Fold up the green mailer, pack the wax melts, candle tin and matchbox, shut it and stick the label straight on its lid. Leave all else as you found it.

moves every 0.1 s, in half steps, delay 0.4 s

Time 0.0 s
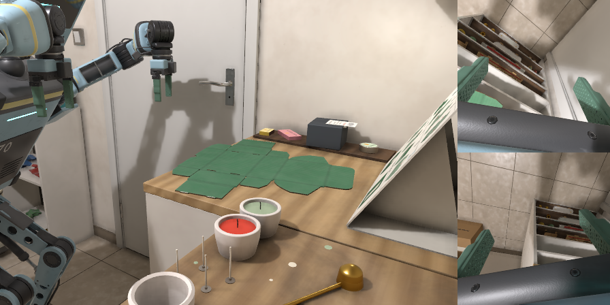C518 R391545474501600500513500599110e380510400 L445550556499600500512500599110e400515615

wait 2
L498502496497500501500
L496504488494498501500
L493504481491498504500
L490506475487496506500e498500503
L487508468482496505500e497500505
L484508462480494506500e497502505
L479506454475492510500e498506506
L477504447471490512500e497506508
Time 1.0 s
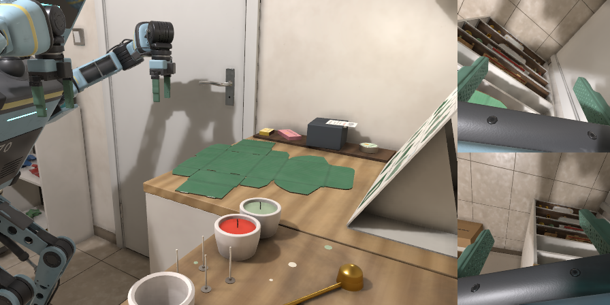C518 R391545474501600500513500599110e380510400 L444550553498600495511505599110e401516615

L473500442469488516500e497506508
L469496438467484519500e497508508
L468490435463482521500e495508511
L466484434461480528500e498512511
L467474432459476531500e497512512
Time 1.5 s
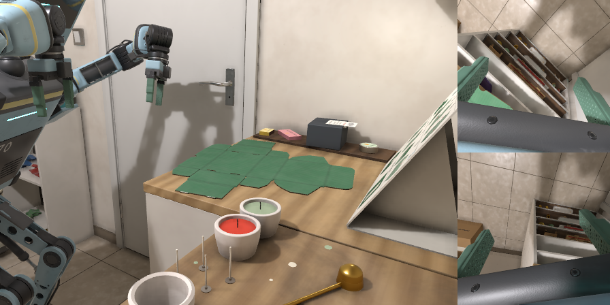C518 R391545474501600500513500599110e380510400 L439552541491596473502527596110e400516617

L467468432459472535500e497514512
L471460434458468540500e494510513
L478454437458466547500e494510513
L487446442458464552500e495510511
L498444451460460555500e494512513
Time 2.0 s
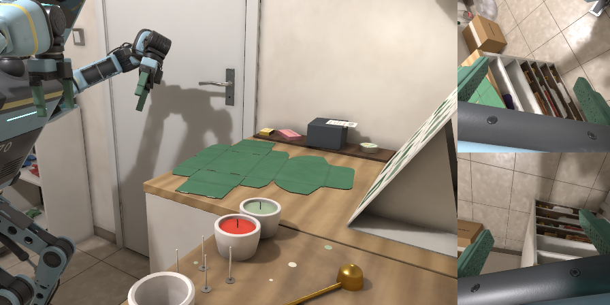C518 R391545474501600500513500599110e380510400 L430548523479577439475556579110e399519619

L508444460462458561500e493514515
L520448468463456566500e493514515
L534454476466456569500e496518514
L545464488468454572500e493516515
L555478499471452576500e492518516
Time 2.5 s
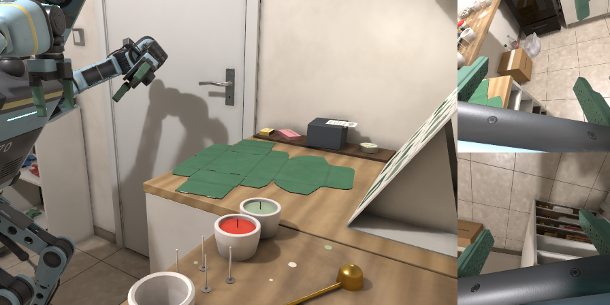C518 R391545474501600500513500599110e380510400 L426536509478542412432558545110e398521622

L561496508476452579500e493518515
L565514517478452580500e491512514
L567534526479450582500
L563554535485448583500
L553572543488450582500
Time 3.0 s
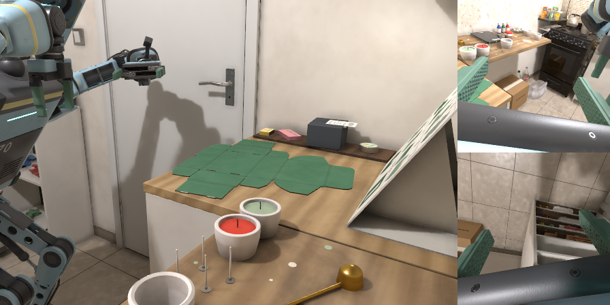C518 R391545474501600500513500599110e380510400 L438525504509504400400498491110e396525626

L541588547491450582500
L526602552496450581500
L509610557500452578500e491510511
L492616561504452576500
L475620562508454574500
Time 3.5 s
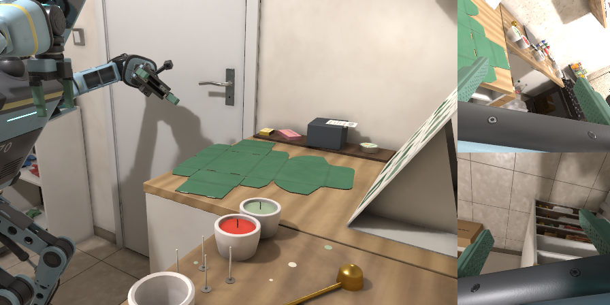C518 R391545474501600500513500599110e380510400 L453539513549512414443429458110e394528629

L458616563510456570500
L442610565514458568500
L431600565517462563500
L422588564519464559500
L417576561521468556500
